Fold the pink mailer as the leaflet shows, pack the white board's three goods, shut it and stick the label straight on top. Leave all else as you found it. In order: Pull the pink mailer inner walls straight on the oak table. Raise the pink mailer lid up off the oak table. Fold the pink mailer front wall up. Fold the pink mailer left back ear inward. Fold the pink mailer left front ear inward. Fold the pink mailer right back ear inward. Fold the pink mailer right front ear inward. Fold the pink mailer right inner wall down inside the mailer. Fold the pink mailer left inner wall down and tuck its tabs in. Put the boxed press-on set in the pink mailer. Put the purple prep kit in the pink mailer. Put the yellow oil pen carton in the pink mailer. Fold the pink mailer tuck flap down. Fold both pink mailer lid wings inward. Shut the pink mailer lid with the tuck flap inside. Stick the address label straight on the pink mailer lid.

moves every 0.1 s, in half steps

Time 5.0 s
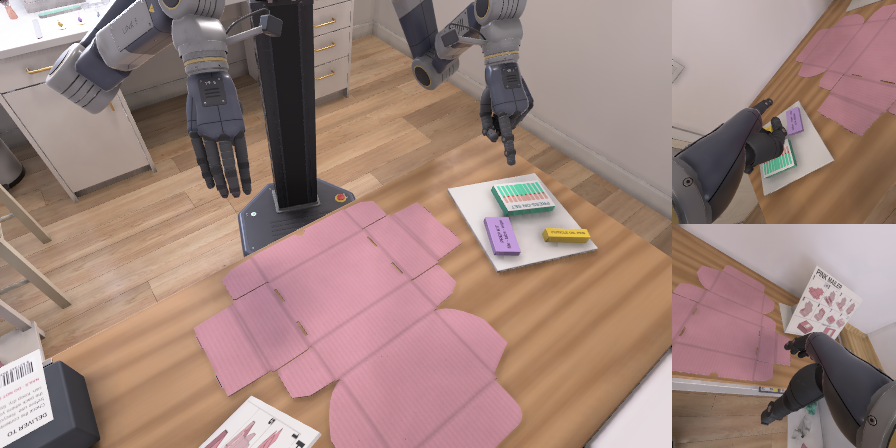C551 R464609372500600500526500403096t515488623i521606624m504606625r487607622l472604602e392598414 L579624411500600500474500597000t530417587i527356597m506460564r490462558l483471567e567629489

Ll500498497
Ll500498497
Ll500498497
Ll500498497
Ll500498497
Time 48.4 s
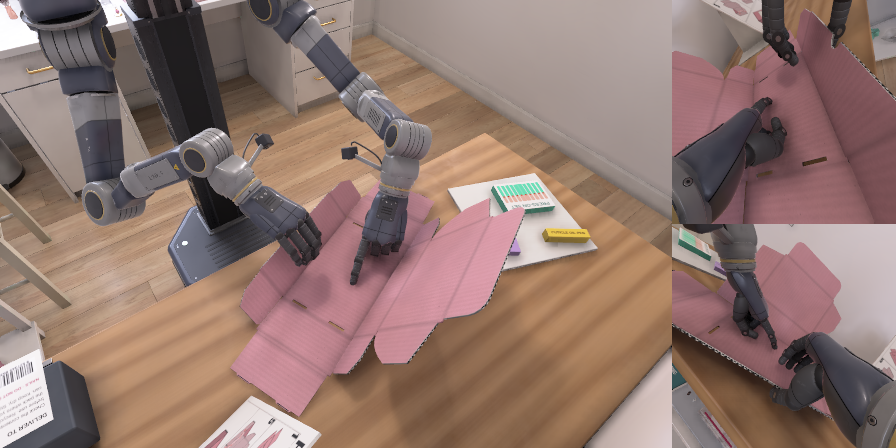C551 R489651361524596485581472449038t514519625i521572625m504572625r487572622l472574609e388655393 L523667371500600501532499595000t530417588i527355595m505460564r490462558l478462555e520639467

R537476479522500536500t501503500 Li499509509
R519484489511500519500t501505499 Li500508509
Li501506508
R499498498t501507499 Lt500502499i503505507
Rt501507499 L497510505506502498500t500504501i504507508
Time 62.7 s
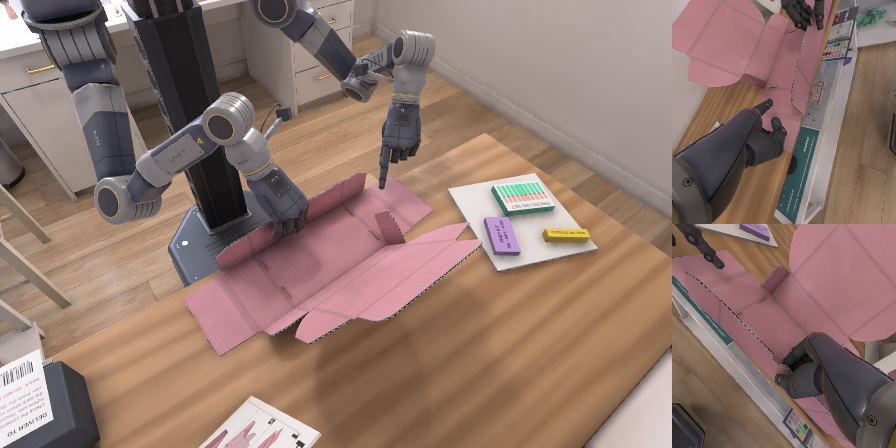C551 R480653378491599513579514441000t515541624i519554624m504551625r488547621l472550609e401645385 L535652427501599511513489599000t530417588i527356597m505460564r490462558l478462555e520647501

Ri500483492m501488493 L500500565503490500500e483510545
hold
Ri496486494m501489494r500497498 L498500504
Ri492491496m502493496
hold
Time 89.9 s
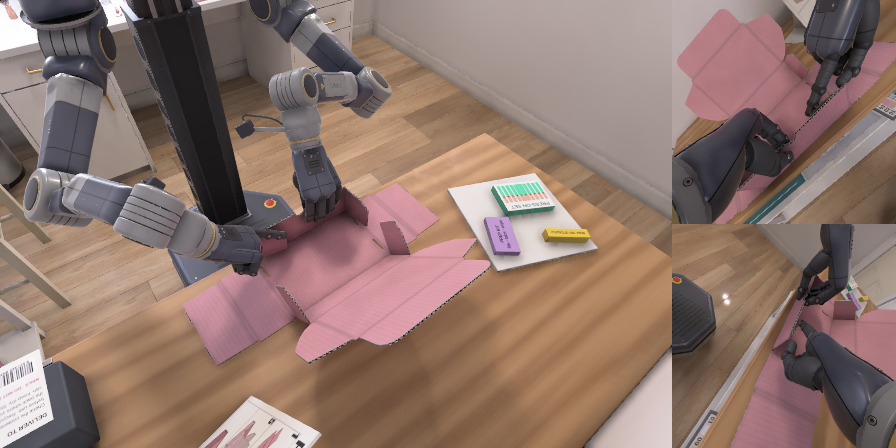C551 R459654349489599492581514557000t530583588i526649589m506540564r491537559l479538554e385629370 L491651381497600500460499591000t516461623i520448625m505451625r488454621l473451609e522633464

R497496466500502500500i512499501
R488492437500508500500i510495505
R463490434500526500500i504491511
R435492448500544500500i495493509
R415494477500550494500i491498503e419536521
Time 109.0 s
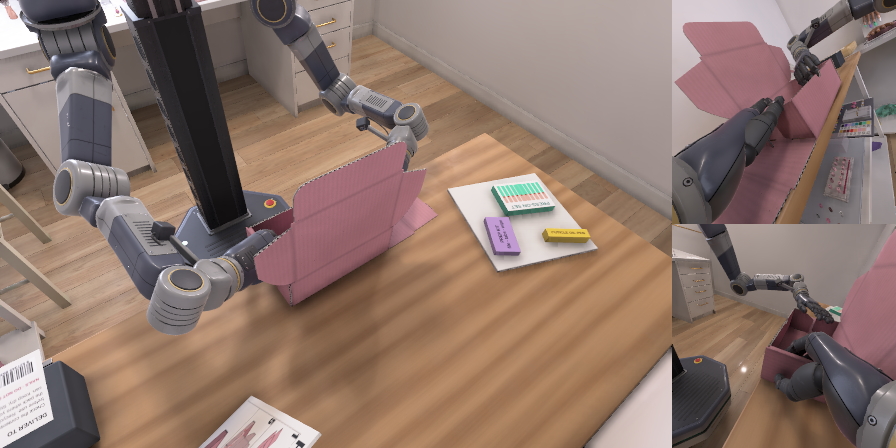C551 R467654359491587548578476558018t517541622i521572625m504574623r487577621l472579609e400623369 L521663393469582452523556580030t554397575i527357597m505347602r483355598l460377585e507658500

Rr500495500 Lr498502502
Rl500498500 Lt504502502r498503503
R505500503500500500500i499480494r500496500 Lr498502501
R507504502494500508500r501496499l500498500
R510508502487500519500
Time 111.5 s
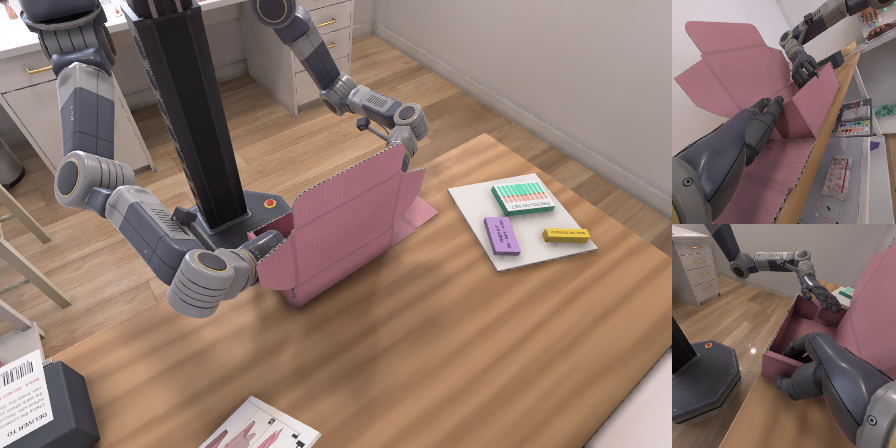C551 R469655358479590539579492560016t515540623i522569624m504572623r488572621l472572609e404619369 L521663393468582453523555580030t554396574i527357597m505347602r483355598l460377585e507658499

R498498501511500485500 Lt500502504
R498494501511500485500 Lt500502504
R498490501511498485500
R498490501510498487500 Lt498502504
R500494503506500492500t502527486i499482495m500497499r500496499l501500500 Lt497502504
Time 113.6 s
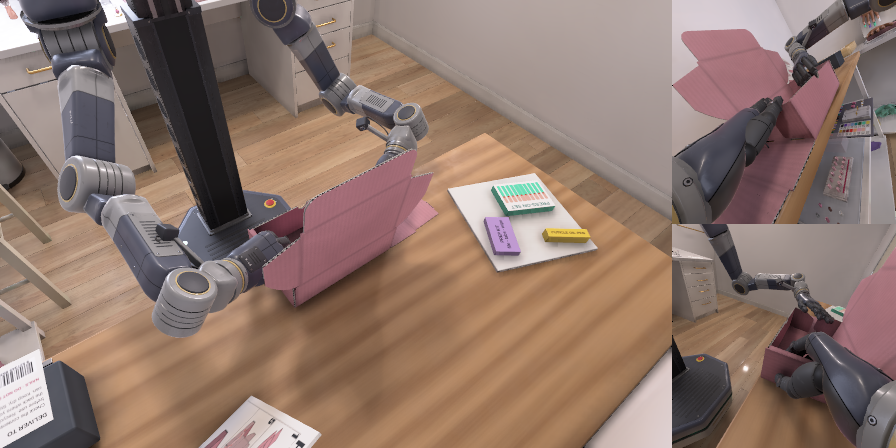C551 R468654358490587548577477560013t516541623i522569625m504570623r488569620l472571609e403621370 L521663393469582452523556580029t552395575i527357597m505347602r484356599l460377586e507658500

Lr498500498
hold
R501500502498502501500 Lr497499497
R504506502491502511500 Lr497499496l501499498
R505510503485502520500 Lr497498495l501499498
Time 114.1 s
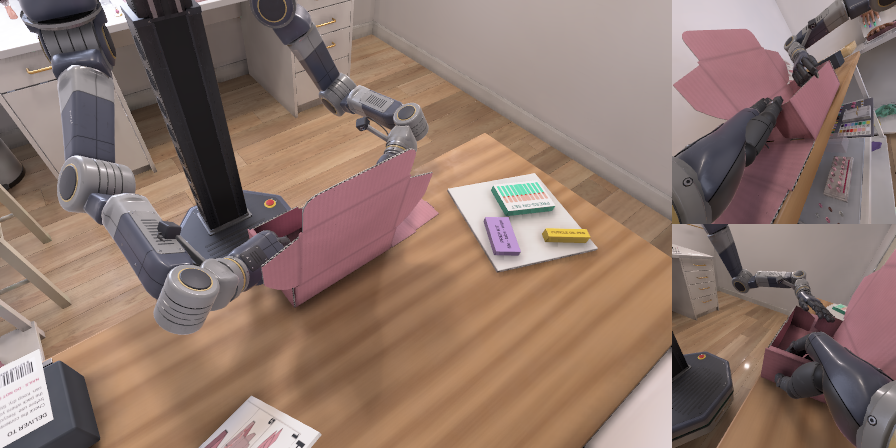C551 R468655358486588545578482560013t516542623i522569625m504570623r488570620l472570609e403621369 L520663393469582452523556580029t552395575i527357597m505347602r482355598l460378586e507658500

R507510505482502523500e507484496 Lr498498495l501499498
R504508505486500517500 Lr499499497l500499497
R500506503498500504500 Lr501502503l500498496
R498502501508500491500 Lr502502503l499498497
R497498500511500485500 Lr502501503
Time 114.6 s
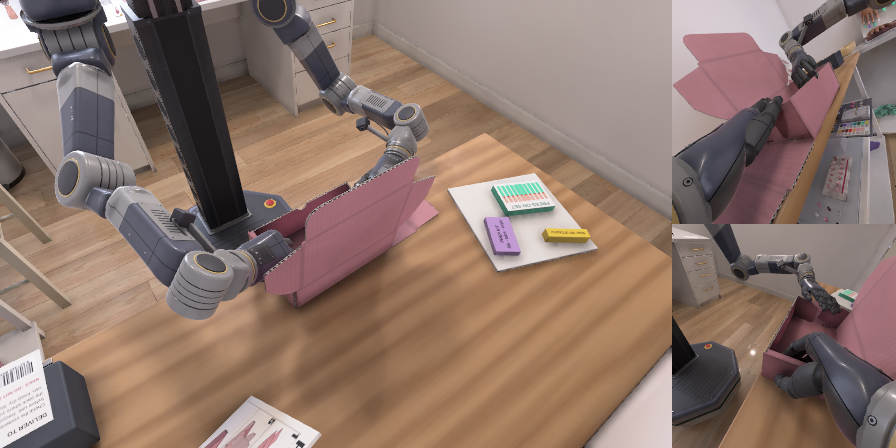C551 R469655358479590539579492561013t515541624i522568625m504570623r488570620l472570609e404619369 L520663393468582453523555580028t552395574i527357597m505347602r481355596l461378587e507658500

R497496500511500485500 Lr501502503
R497492500511500485500t502530485i499481494m500496499l500498500 Lr500501502
R498492501510500487500 Lr500501502
R498496501506500492500 Ll500498498
Lr499500501
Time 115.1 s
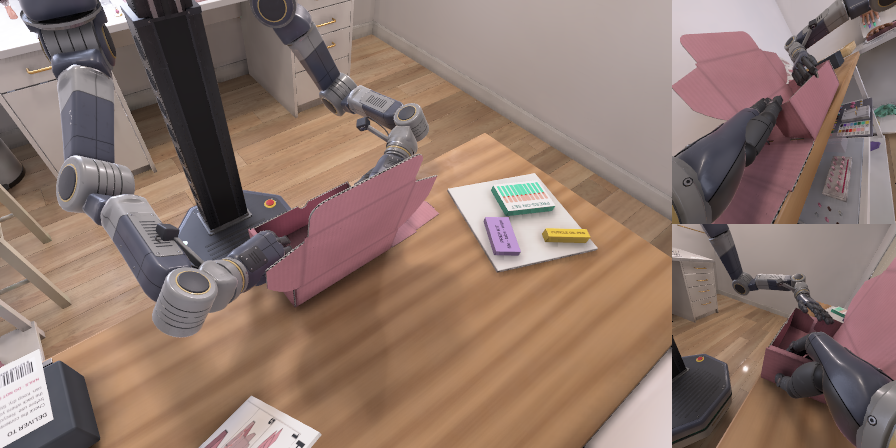C551 R468654358490587547577476560012t515542623i522568625m504569623r488569620l472569609e403621369 L520663393468582452523555580028t552395574i527357597m505347602r483355597l460379587e507658500

hold
Lr499500500
Ll500500499
R501502502497502505500t502528486r499498500 Lr499502503l500500499
R504506502489502515500 Ll500499498
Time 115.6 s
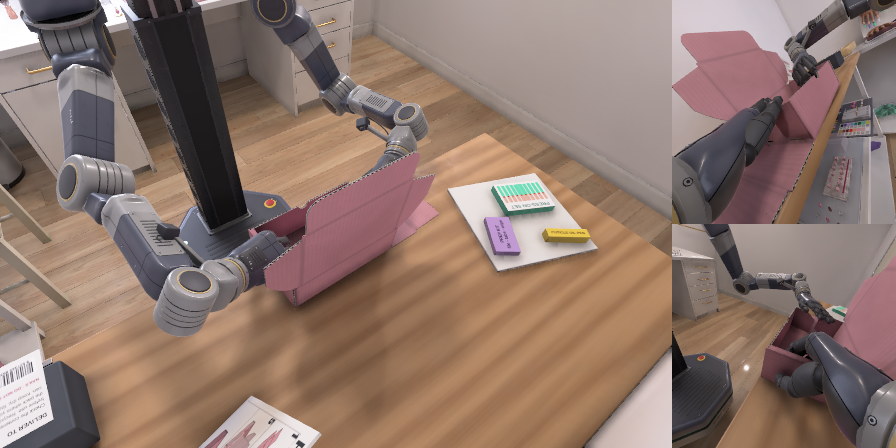C551 R468654358488588546577479560011t515542623i522568625m504569623r488568620l472569609e403621369 L520663393469582452524556580028t552395574i527357597m505347602r483354596l460378587e507658500

R505510503485502520500 Lr498502502l500498497
R505512506484502521500t502529486i499480494m501496499l500499500 Ll500498496
Lr498501500l500498496
R500504503502500499500 Ll500498495
R497502500509500489500t503531484i498483494m500498499r501497499 Lr499501501
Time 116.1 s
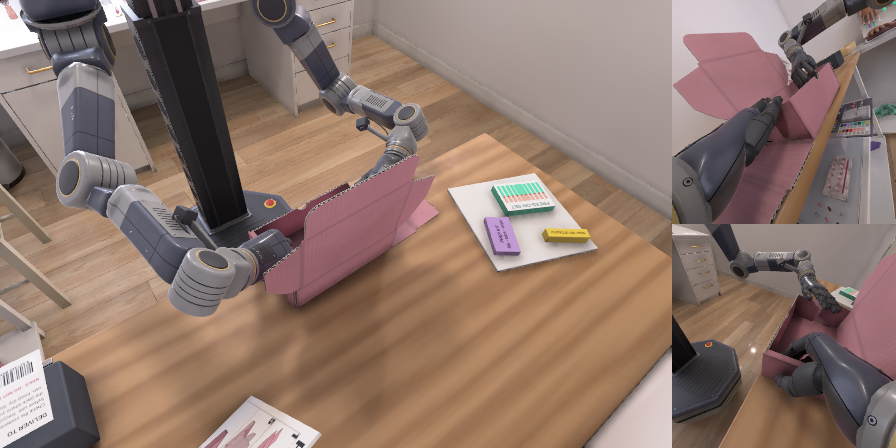C551 R469655358478590538579493561011t515541624i522566625m505568623r487568620l473568609e404619369 L520663393469582452523555580028t552395574i527357597m505347602r482355597l460377586e507658500

R497498500511500485500 Ll500498495
R497494500513500484500 Lr499502502l500499497
R498492501513500484500 Lr499501501
R498494501508500488500 Ll501500500
R500496500505500493500t503529485i499482494m500498500 Lr500501501l501500501
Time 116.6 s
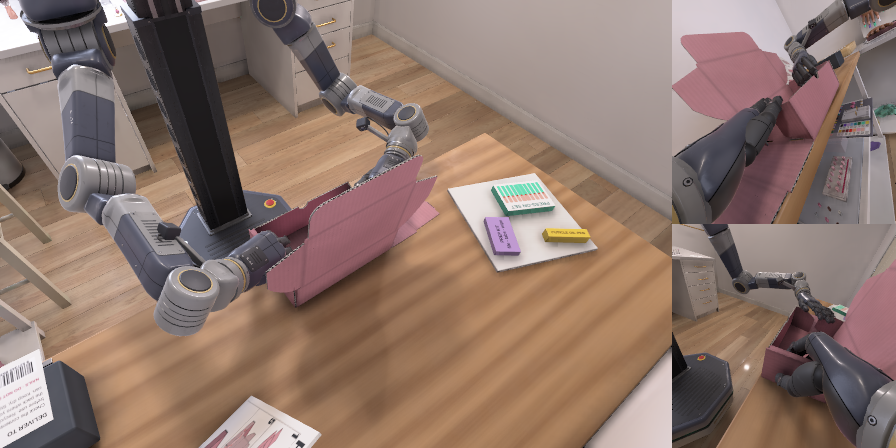C551 R468654358489588547577478560010t515543624i521567625m505568622r488566620l472568609e403621370 L520663393468582452523555580028t552395574i527357597m505347602r482356598l459376581e507658500

Rl500498500 Lr500501501l501500502
Rt502529485i500481494m500498500r500499501
Rm500498499l500499500 Lr500501501
R501502502498504504500r500498500 Ll501501502
R503506503490504513500r500497500 Lr500500501
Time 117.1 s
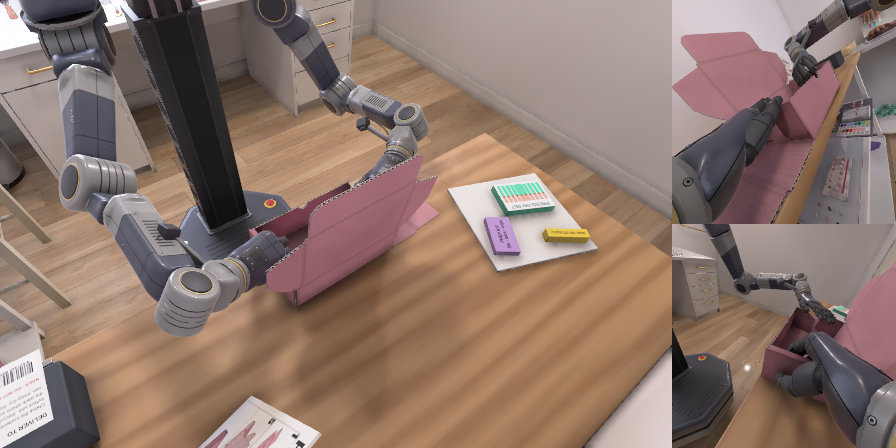C551 R468654358487588546577479561009t515543624i522566625m505567622r488566621l472568609e404621370 L521663393468582452523555580028t552395574i527357597m505347602r482356598l460376583e507658500

R504510505484504519500i499482494r500497499e502492493 Ll501501502
R505512506482502523500t502530485i498481493m500497499l501497500 Lr500500501
Rr500496499l500498500 Lr499500500
R501504502502500499500 Ll501501501
R499502498510500487500 Lr499502502l501501501
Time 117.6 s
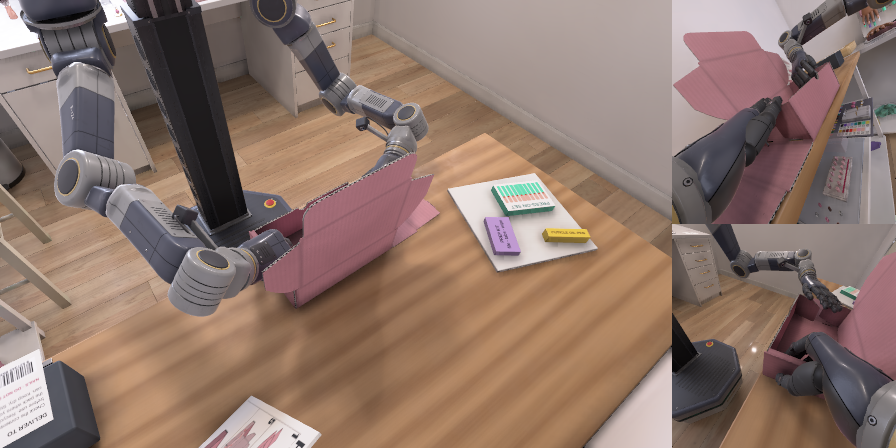C551 R468655358478590538579494561005t514544624i520563624m505565621r487564620l472565609e404619369 L520663393469582452523555580028t551395574i527357597m505347602r483354597l460377585e507658500

R500498500513500484500r500497499l500501500
R498494501513500484500i500483494m500498500r500497499l500500499 Lr497501500l501501501
R498492501513500484500t504528485l500499500 Lt500502503l501501502
R499494498510502487500l500497500 Lr497500499
Rt503529485l500498500 Lr497500499l502500501
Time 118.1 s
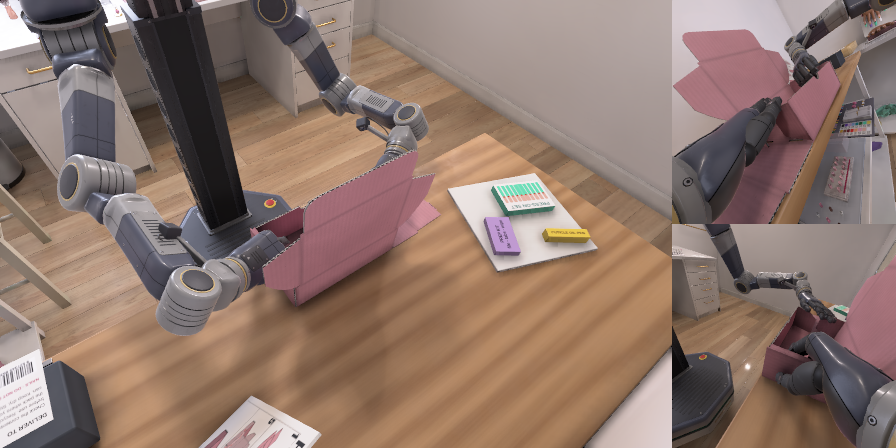C551 R468655358488588546576479561005t515544624i520564625m505564622r487562620l472566609e404621369 L521663393469582452523556580028t550395575i527357597m505347602r483356599l460378586e507658500

Lt500502503l502500500
Lr497500498
Rm499500500 Lr497500498
R502500499501506502500t501523489i500486496m499501501 Lr497499496
R502508499501506507500t500520491i500488496m500503501r500500501 Lr497498495
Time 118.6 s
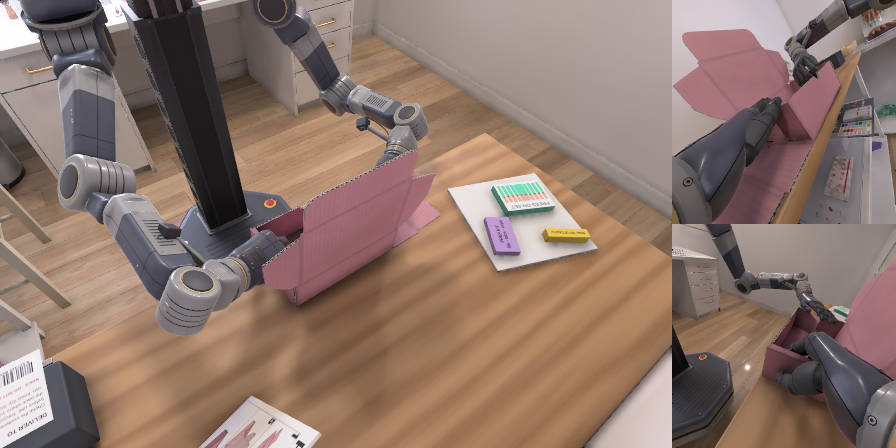C551 R468655358487588546576479561005t515544624i520564625m504564622r487561620l472565609e404620369 L521663393469582452523556580028t550395575i527357597m505347602r482355598l460378585e507658500

R502512499501504510500t500517493i500490497m500503502r500501501 Lr498497494l502500500
R503514500500504513500t501515493i500491497l500500501 Lr500499498
R504520502497504515500t500514495i500492498m500502501r500499500l500501500 Lr502502503l499500500
R504528502497502515500t500513495i500493498 Lr502502504
R503534503500500518500t501516493i500492498r500499500 Lt501502503r502502504
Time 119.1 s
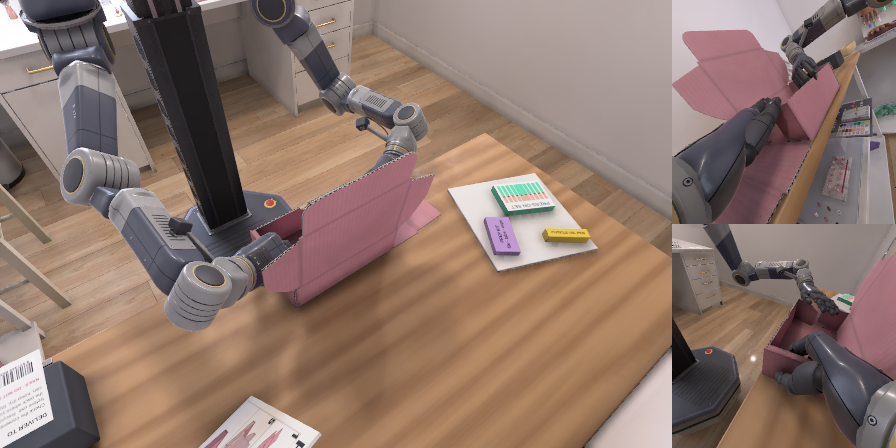C551 R469656358480588543578488561007t516545624i521564625m504568624r487563621l473566609e407618370 L520663393468582453523555580028t549394574i527357597m505347602r481355596l461378586e507658499

R503540503500500521500t501515494r501500500 Lr501500501
R501542504502502521500t500514494i499493498
R498540504507502518500m500501500
Lr500501501
hold
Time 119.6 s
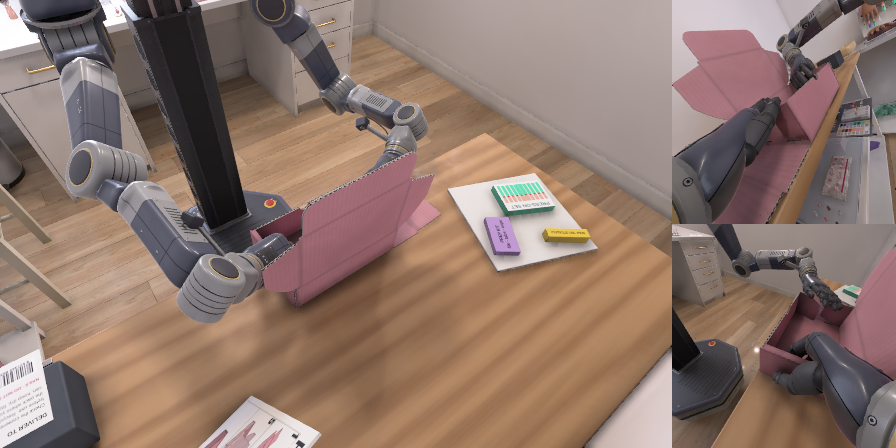C551 R470657357475589538578495563008t520543624i521562625m504569624r488563621l472566609e410615370 L520663393468582453523555580027t548394574i527357597m505347602r483355597l460378586e507658499

Rr499500500
R492532506513506510500t498526487i500490496m500497499r500498500l501499500
R492524506515506503500t500535480i499484494m500494498r500497499
R491516505517506499500r500499500
R491510505516506497500r500502500
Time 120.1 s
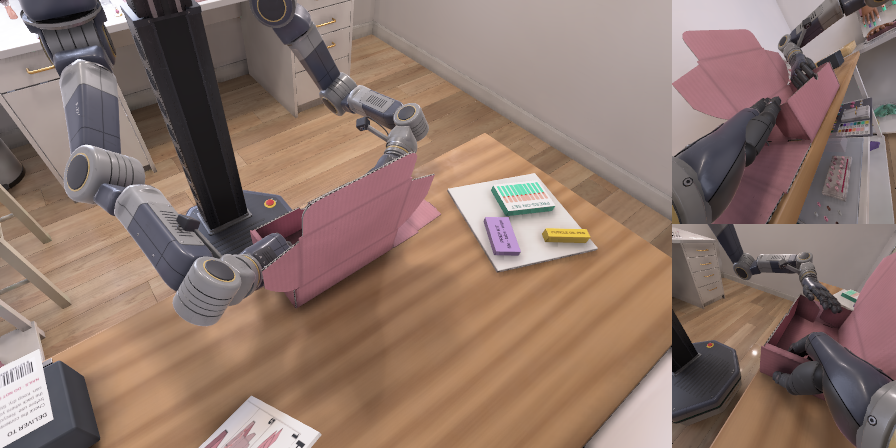C551 R470657357478589539577491563005t520543624i520562624m504564623r488561621l472565609e408617370 L520663393468582453523555580027t549394574i527357597m505347602r483355597l460378586e507658499

R491504505516506494500
R493496504515508490500r500501500
R493490504514508488500i501483493r500497499 Lr499500501
R493484501512508487500
R493486501511506491500i500481493 Ll500500499
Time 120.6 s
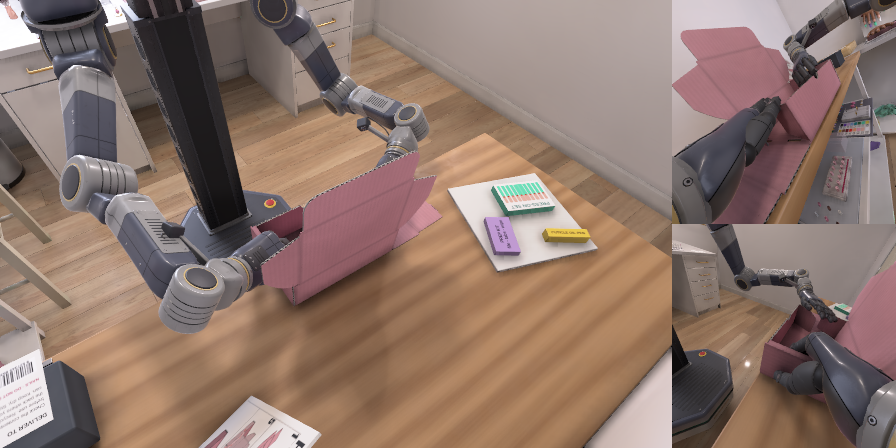C551 R469655358488589545576479562004t520545624i521564625m504564622r488561620l472565609e404621370 L521663393468582453523555580027t549394574i527357597m505347602r482354597l460378586e507658500

Rr500500501 Lt501503504r499501501l500499499
Rr500501501l500499500
Ri501481492r500502501
Rr500503501 Lr499500500
Rt500531482i501483493 Lt501503504r499499499
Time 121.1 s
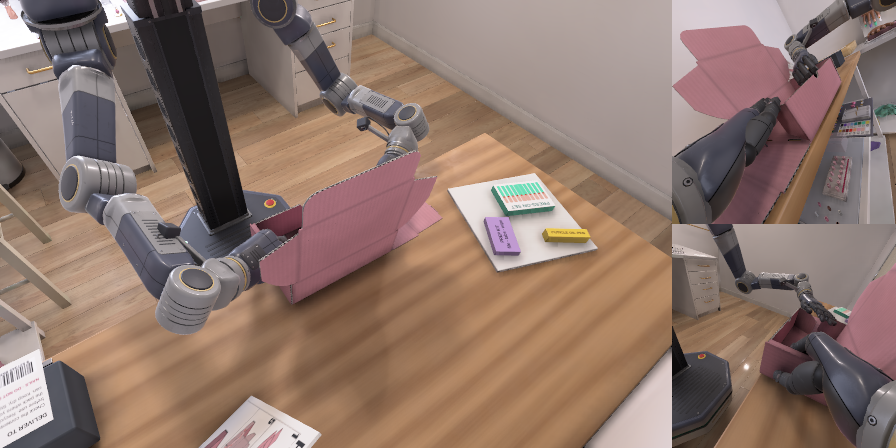C551 R469654358489588545575478562004t520545624i520564625m504564622r488562621l472565609e403621370 L521663393468582453523555580027t548394574i527357597m505347602r482356599l460377585e507658500

R500502497504506505500t499525487i500486495m500502501r500501500l501500500 Lt502503504r499499498
R500508497503506510500t498521490i500488496m500503501 Lt502503505l501500500
R500514500503506513500t498519491i500489496m500503501 Lr500500499
R503516503503504516500t499517492m500503500r500499500 Lr500499497
R504518505501502517500t500516493i500489496m500502500 Lr499499497
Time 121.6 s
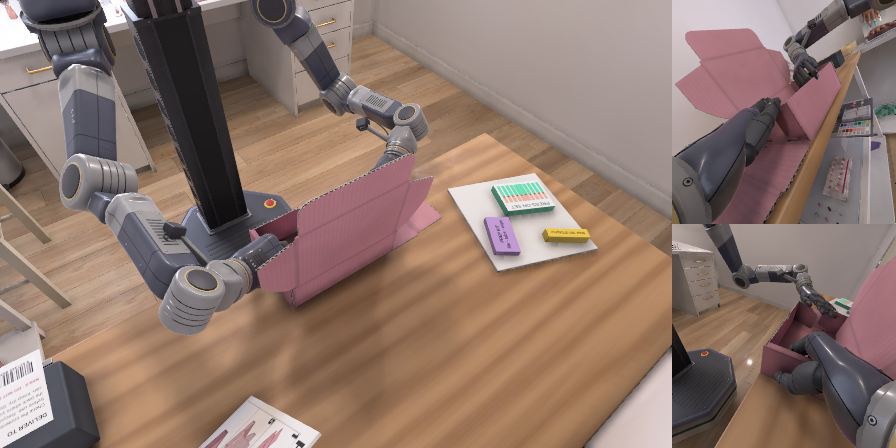C551 R468656357484588544578484560006t518545624i521564625m504567623r488563621l472565609e405620370 L520663393469582453523555580027t548394575i527357597m505347602r483356599l459377585e507658499

R504524505500500518500t500515494i500490497m500502501l499500500 Lr499499496
R504532507501498523500t499515494i500493498r500501500l500501500 Lt503503503r499498495l502500500
R504538507503498526500 Lr499497495
R500538506505500522500 Lr500499500l500501500
Rt497516493l501500500 Lt504503503r500502503l499500500
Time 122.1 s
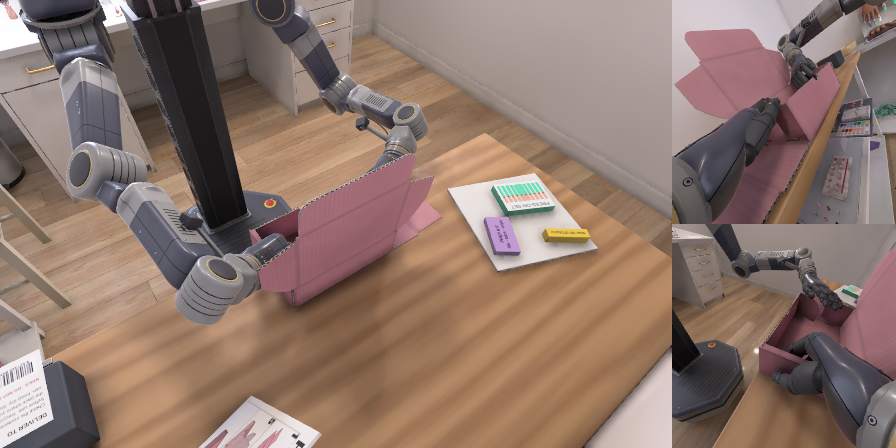C551 R469657357475589539578495562008t520542625i521562624m504569624r488563622l472566609e410616370 L520663393468582453523555580027t547394575i527357597m505347602r482353594l461377585e507657499

Rr500499500 Lr501502503
hold
Rt497518493
R495528507514504507500t498528486i499489496m500496499 Lt504503503
R492520506516506500500t500536480i499485494m500494498l501499500
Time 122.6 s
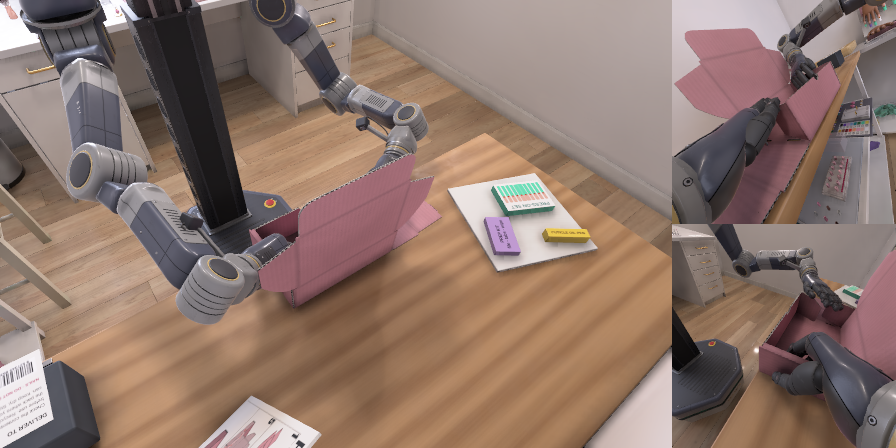C551 R470657357476589538578494563007t521542624i521561624m504567624r488563621l472566609e410616370 L520663393468582453523555580027t547394574i527357597m505347602r483355597l460377585e507658499

R492514506516506497500i499485494e487512497 Lt504503503
R494508505515506496500
R493500504515506493500 Lr499500500
R493494504515506490500
R494488502514508488500i500484494 Lt502502504
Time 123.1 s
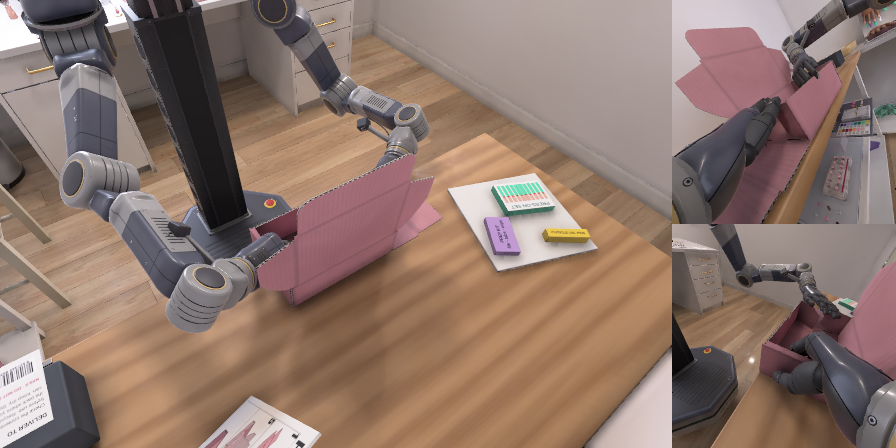C551 R469656358484589543576483563004t520544624i521563625m504563622r488563621l472565609e406619369 L521664393468582453523555580027t549394574i527357597m505347602r482355597l460377585e507658500

R494480500512508487500i500483493 Lt501502504
R494484500511508491500t500533480
Rt500532481i499481492
Lt502503504
Lt502504504
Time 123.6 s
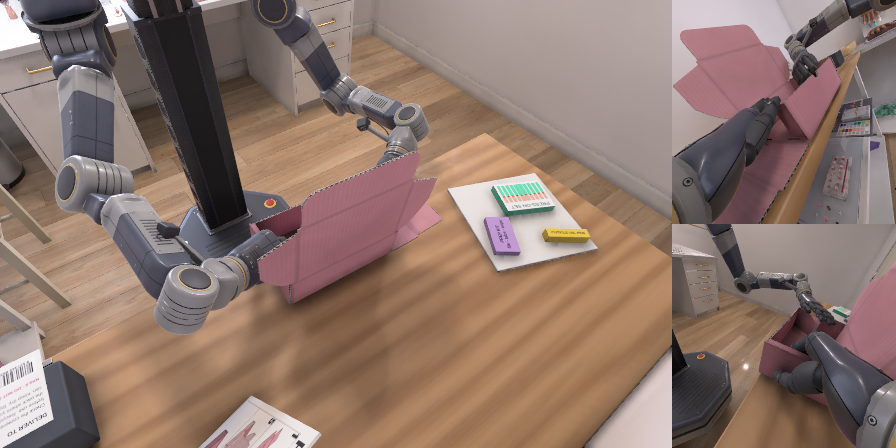C551 R469654358489588545576478561004t520545624i521564625m504563622r488563621l472565609e403621369 L521664393468582453523555580027t549393574i527357597m505347602r482355597l460377585e507658500

Rt500531482i499483493m500501500 Lt503504505
R500502500505504503500t499525487i500486495m500502501r500501500 Lt505505505
R500510500503504510500t498521490i500488496m500503501
R503516500502504514500t498518491i501489496m500503501
R503518503501504517500t498516493i500489497m500503501r500499500
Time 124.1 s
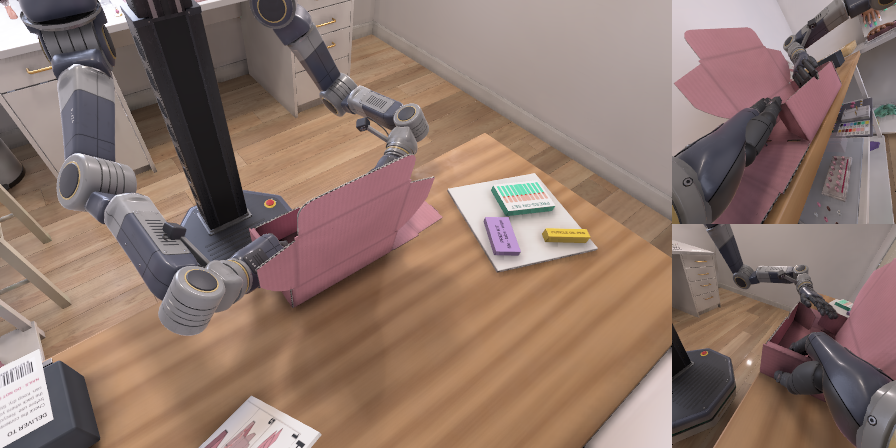C551 R469656357484588544578483561006t518545624i521565625m504567624r488563622l472565609e404620369 L520663393468582453523555581028t550395574i527357597m505347602r482355597l460377585e507658499

R502516506501502517500t500514494i500488496l500501500 Lt503504504
R502524506501500520500t500514494i500489496l499501500 Lt502503504
R502532506502498521500t500513494m500501500r500501500 Lt502503504
R502538506502498524500t498515493i500493498l501500500
R500538506505500522500 Lt502502504
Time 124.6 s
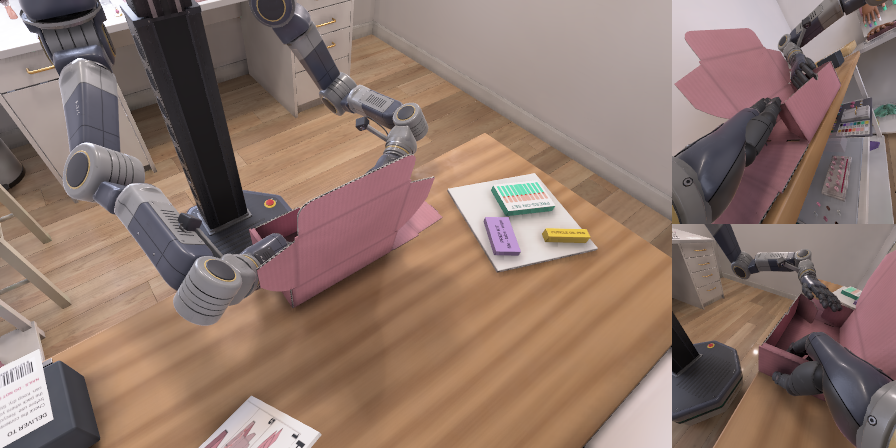C551 R470657357475589539578495562008t521542624i521562624m504569624r488564622l472565609e409616370 L520663393468582453523555580028t548395575i527357597m505347602r482355597l460377585e507658499

Rt497516494 Lt501502503
Rr500499500 Lt502503503
Ri499496499 Lt501503504
Rt497514495 Lt501502504
Rt499506498i500499500 Lt502502504
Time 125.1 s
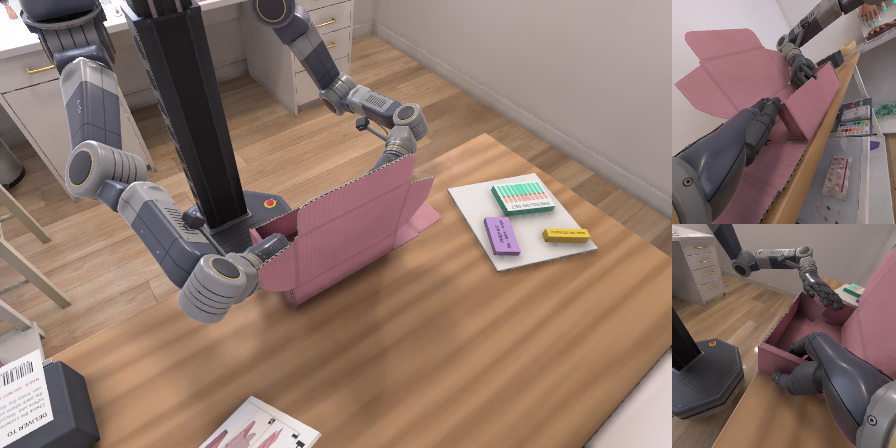C551 R470657357474589538578496563009t521542625i521562624m504569624r488563621l472565609e410615370 L520664393468582453523555580027t548394575i527357597m505347602r482355597l460377585e507658499

Rt500499500i501500500r500501500l500501500 Lt502503504
Rt500499500i501502500m500502500r500503500l500502500
Rt499499499i500504500m500504500r500506501l500504500
Rt499499499i500505500m500505500l500505500 Lt505505504
Rt497487499i500507501m500507501r499508501l501506500 Lt506505504
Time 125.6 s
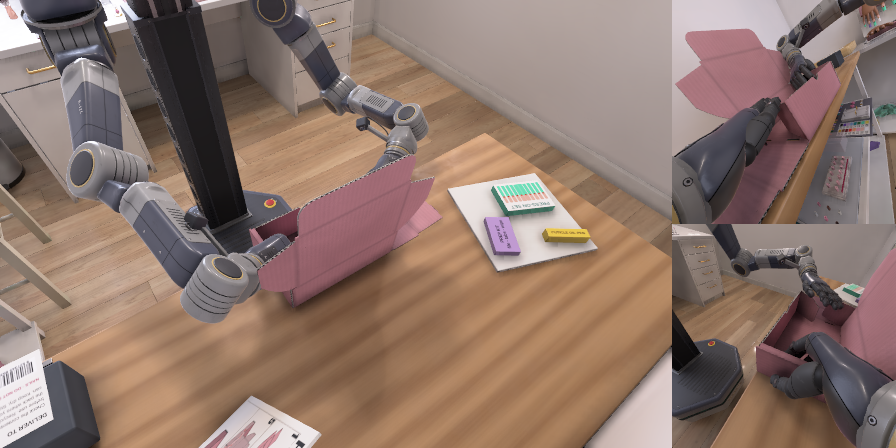C551 R471658358475589538578496562019t521536625i521566624m504573624r489562620l471570609e410616370 L520664393468582453523555580027t548394574i527357597m505347602r482355597l460377585e507658499

Rt494484499i500504501m500504501r499510502l501503500 Lt507505504
Rt495488500i500501501m500500501r498513502
Rt497496500m500496500r498515502 Lt505504504
Rt499501500m500495500r498515502 Lt504503504
Rm500495500r498514502 Lt503503504
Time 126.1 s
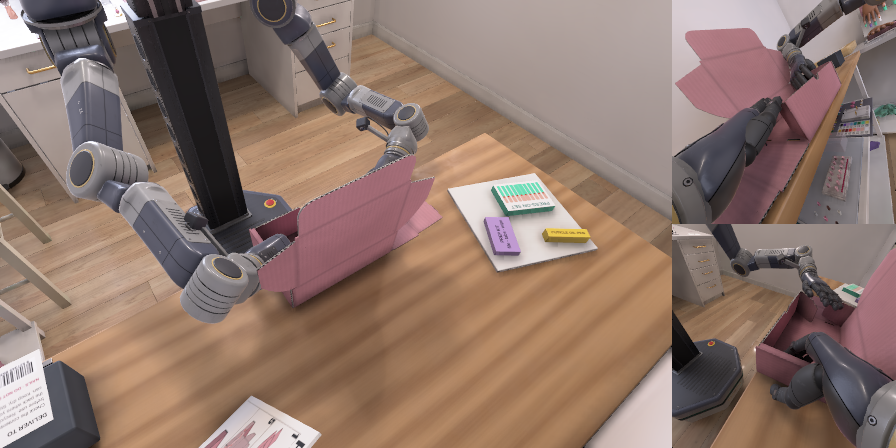C551 R471658357475589538578496562032t516524624i521569626m504572625r488572620l472572609e410616370 L520664393468582453523555580028t551395575i527357597m505347602r482355597l460377585e507658499

Lt502503504
Rr498510503
Ri500501500 Lt501503503
hold
L499508498t501502504
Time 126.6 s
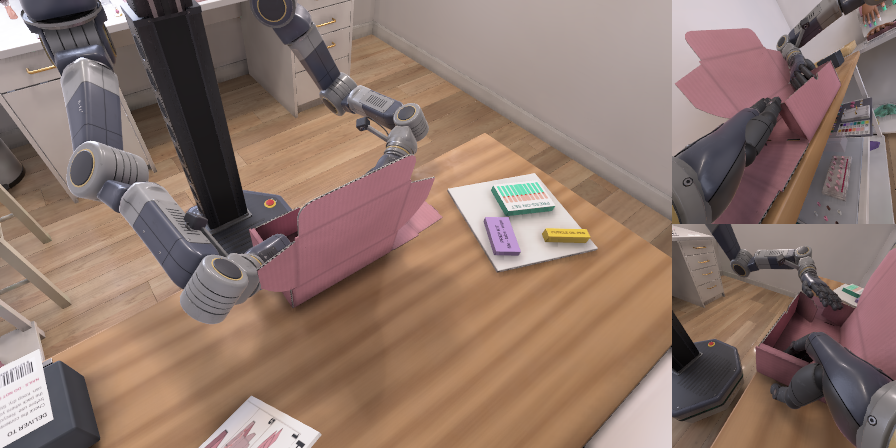C551 R471657357475589538578495562030t516524624i521569626m504570625r488574621l472572609e410616370 L520664393468582453523555580028t549395574i527357597m505347602r482355597l460377585e507658499

R485516504508504509500r498509503 L499494498t501502504
R485500504504504507500 L499476498
R487484506503502503500 L506458510503500495500t503503502e525482508
R490468506499502498500r499504501 L514448530508498491500t505500498
R494454508491502492500r501493499 L524452550511498488500t505499497
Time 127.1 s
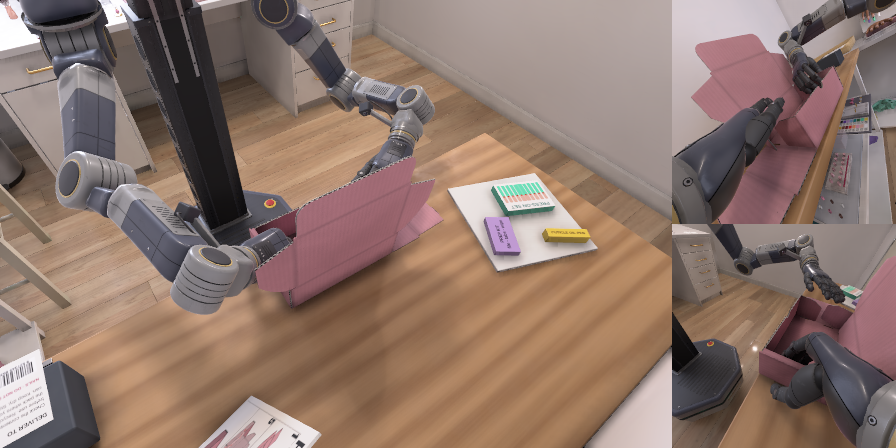C551 R469652358476590536579496561031t516524624i521570626m504570625r486581624l472572609e405618369 L523655397473586457525550583030t554397577i527357597m505347602r482355597l460377585e511655501

R494450508486502486500r502489498 L533460564514496486500
R494450505483502483500r501491498e460500489 L540466569517494483500
R495450504482502481500r501495499 L541468570517496483500t499499499
R494448505480500480500r500498500 L541468570518496485500t500500499
R494450505482502481500 L538470567518496485500e530464532
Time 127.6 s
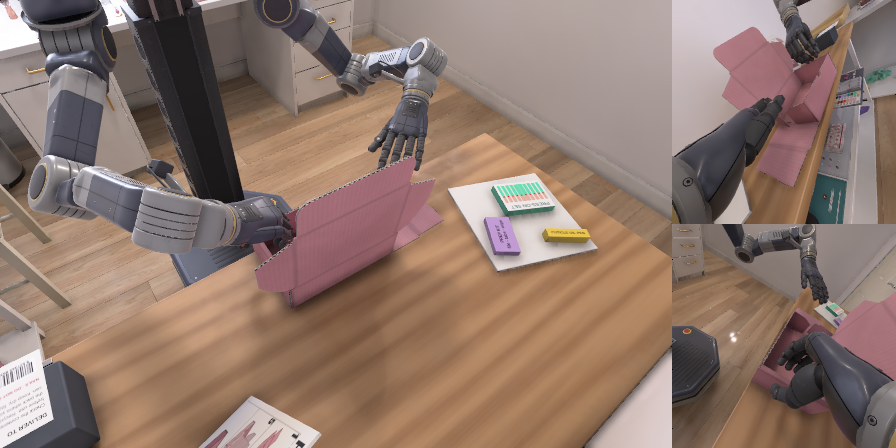C551 R469638358493598519579494561031t516524624i521570626m504570625r487570622l472572609e394619366 L535646417489595470527532591029t555396574i527357597m505347602r482355597l460377585e518648510

R495466504487502488500 L525480545512498490500
L507492518505498496500
hold
hold
hold
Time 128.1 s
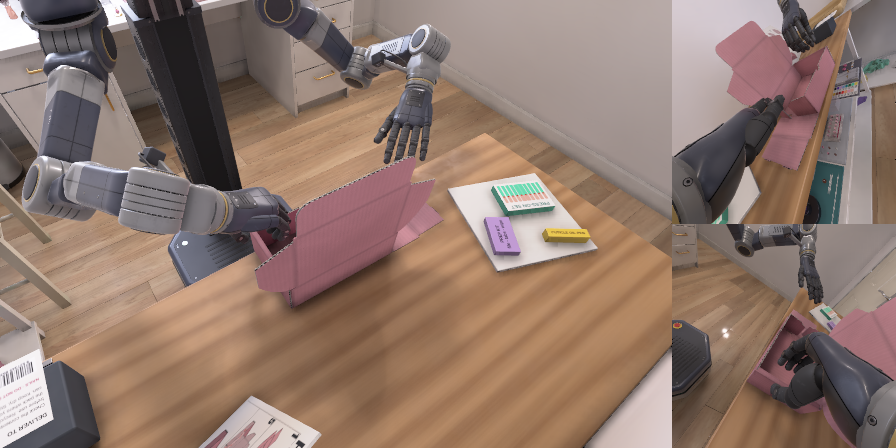C551 R469636358497599515579493561031t516524624i521570626m504570625r487570622l472572609e392619366 L538644421492596474527528592029t555396574i527357597m505347602r482355597l460377585e520645513

L498500501
hold
R496500501
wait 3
Lt502501501i500501501
Lt516514509i498507509m500504505r501501502
Lt522541526i497517516m499514512r502509509l501502503
